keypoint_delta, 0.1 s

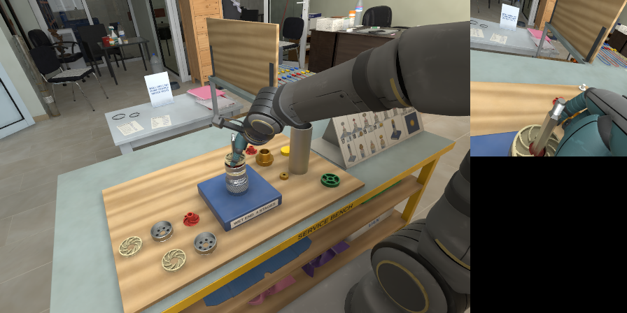R -22 337 509, -41 91 8, 19 0 98, 31, tips 13 8 105, 13 67 105, 5 37 53. Base. Camera 1273, -4 56 83, 100 7 0

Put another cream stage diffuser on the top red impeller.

R500505500502500515497500486t502509500i500491499m500500500 B500500500
